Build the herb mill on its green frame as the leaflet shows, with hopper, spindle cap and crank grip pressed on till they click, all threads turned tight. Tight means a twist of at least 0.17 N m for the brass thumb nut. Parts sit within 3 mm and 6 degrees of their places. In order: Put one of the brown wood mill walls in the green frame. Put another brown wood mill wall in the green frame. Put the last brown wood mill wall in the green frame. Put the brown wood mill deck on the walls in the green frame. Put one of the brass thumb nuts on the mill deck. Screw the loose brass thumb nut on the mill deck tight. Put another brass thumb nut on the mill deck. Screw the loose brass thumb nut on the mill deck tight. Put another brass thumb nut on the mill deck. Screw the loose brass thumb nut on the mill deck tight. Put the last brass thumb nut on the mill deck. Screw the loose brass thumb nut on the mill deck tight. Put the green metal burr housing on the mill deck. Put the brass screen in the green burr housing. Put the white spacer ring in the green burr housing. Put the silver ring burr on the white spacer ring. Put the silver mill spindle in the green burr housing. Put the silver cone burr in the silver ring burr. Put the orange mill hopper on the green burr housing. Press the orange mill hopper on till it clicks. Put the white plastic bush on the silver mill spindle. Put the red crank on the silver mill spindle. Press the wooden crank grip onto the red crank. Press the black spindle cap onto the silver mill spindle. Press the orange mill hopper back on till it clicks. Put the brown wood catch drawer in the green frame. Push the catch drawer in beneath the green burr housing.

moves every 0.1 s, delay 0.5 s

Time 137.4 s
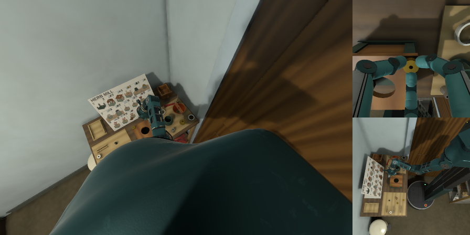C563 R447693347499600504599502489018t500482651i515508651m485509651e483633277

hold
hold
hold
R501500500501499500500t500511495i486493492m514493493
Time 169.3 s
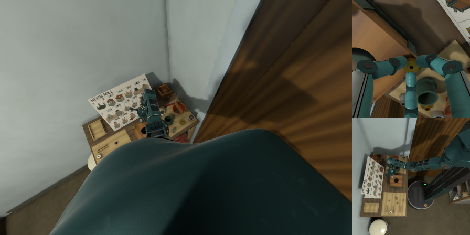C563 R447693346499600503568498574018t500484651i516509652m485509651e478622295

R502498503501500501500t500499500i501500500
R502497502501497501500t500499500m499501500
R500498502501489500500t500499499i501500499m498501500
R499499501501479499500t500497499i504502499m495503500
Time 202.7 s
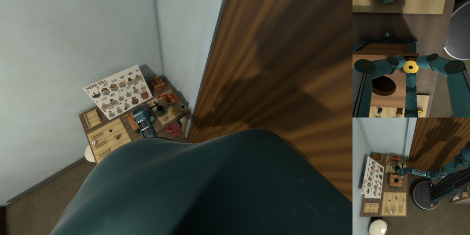C563 R448693346499600503506503400022t500480652i516509651m483510652e480636268

R500499501499555502500
R500499501499555501500
R500499501499555502500
R500499501499555502500
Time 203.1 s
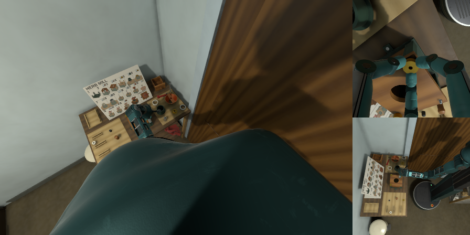C563 R448693346498600503436502423018t500482651i514508650m485509651e473632275

R500499500499555502500
R500499500499555502500
R501499500499555503500
R501498500499555503500
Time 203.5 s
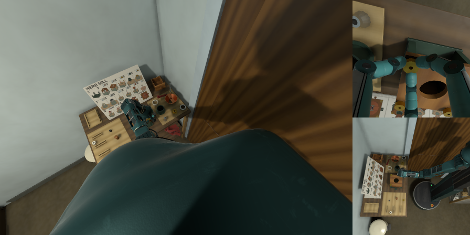C563 R448693346499600504402499480018t500482650i515508650m485509651e467626284

R501498500499556503500
R501499500499556503500
R501499500499556504500
R501499500499555504500
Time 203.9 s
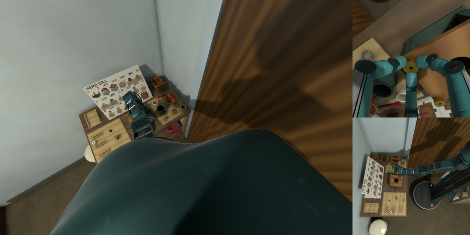C563 R448693346500600504416497554018t500482650i515508650m485509651e463616296

R501499500499555504500i475485482
R500499500500556503500
R500499500500556503500
R500498500500556504500
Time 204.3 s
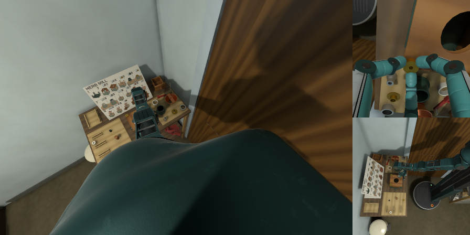C563 R448693346500600504487496599018t500482650i515509650m485509650e469611304

R500498500501556504500
R500499499501556503500
R500498499501556503500
R500498500501556503500
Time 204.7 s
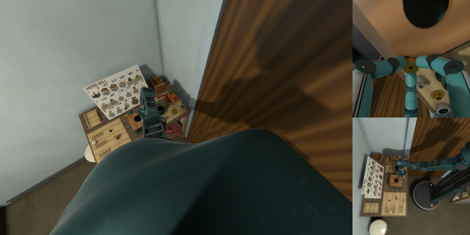C563 R448693346501600503552497585018t500482650i515509650m485509650e475617299

R500498500501555503500
R500498500501555503500
R500498500501554503500
R499498500501546502500
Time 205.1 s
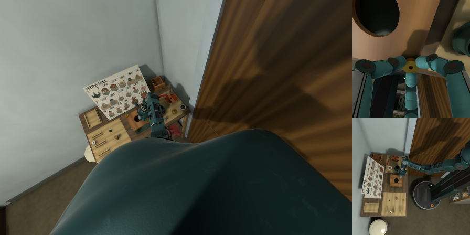C563 R448693346500600503597499524018t500482650i515509650m485508650e481628287

R499498500502535502500
R499498500502519502500
R499498500502508501500
hold
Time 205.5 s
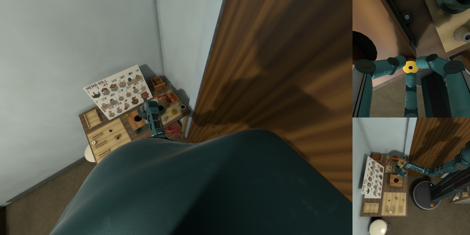C563 R448693346499600502582501442018t500482651i514508650m485508650e483635272

hold
hold
hold
R500498501500499500500t500510495i486492492m513492492
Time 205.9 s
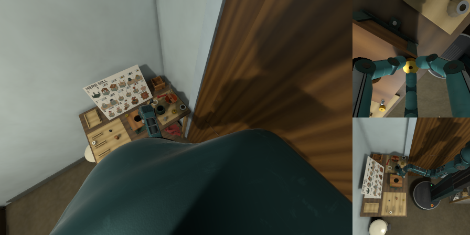C563 R448693346498600503558503419018t500482650i515508650m485508650e483636268

Rt500499500i499500500m501500500
R500497500500498500500i501500500m499500500
R500497500500496500500t500499500i501501500m499500500
R500499500500489500500t500498499i501500499m499500499
R500500500500479499500t500498500
R500501500500463498500t500499500
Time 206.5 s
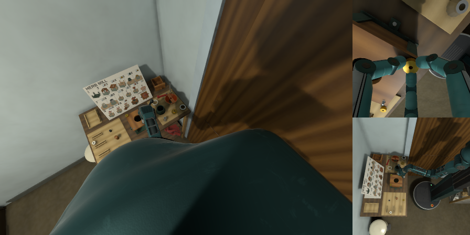C563 R447693346499600503559504419018t500482651i515508650m485509650e483636268

R501501500501450498500
R500500501501443499500
R500500501500442499500
R500499501500442498500
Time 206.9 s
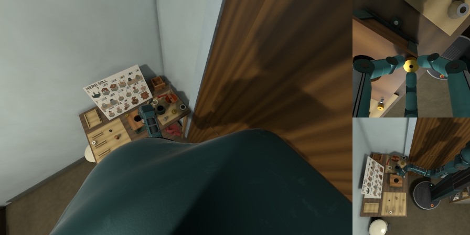C563 R447692346498600503567504426024t500479650i517510651m483510651e483636270

R500500500501442498500
R500500500500441498500
R500500500500441498500
R500499500500442497500
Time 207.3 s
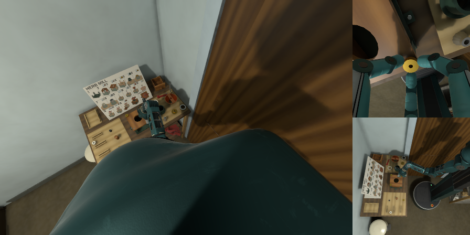C563 R448693346499600504597502476024t500478651i517510650m483510650e483634276

R499500500500442497500t500499501i502501501m498501501
R499499500500442497500i503502501m497502501
R499499499500442498500t500498501
R499499499501442498500t500498501i502501501m498501501
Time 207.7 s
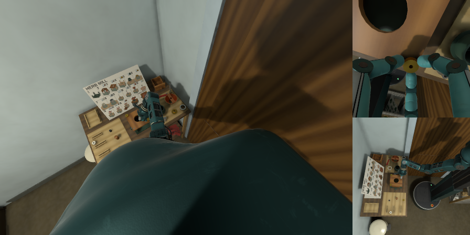C563 R448693346498600504577499563025t500478651i517510650m483510650e478623294

R500499500501442498500t500498501i502501501m498501501
R500500500501442498500t500498501i502501501m498501501
R499500500501442498500
R499501500501442497500t500499500
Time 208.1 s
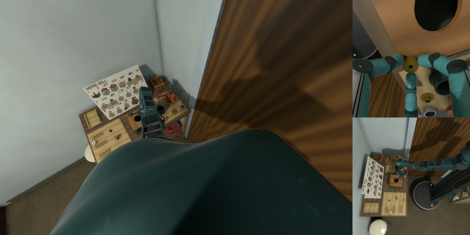C563 R448693346499600504517497599027t500478651i519511651m481511651e472614302

R499500500502442497500
R500500499502442498500
R500500499502442498500
R500501499501442498500
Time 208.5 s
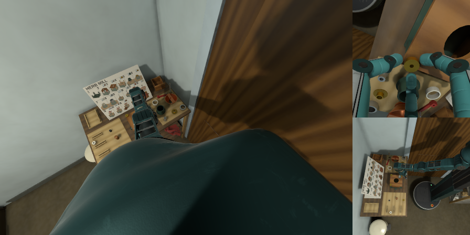C563 R448692346498600503432496573033t500475653i521512652m479512652e464612301

R500500499501442498500
R501500499501442498500
R500500499502442498500
R500501500502442499500
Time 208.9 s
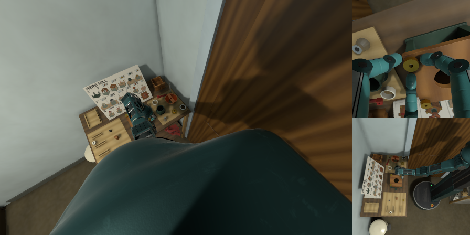C563 R448693346498600503400498500034t500474652i522513652m478513652e466623287

R501501500501443499500
R501500500501451499500
R500500500502461499500
R500500500501473500500
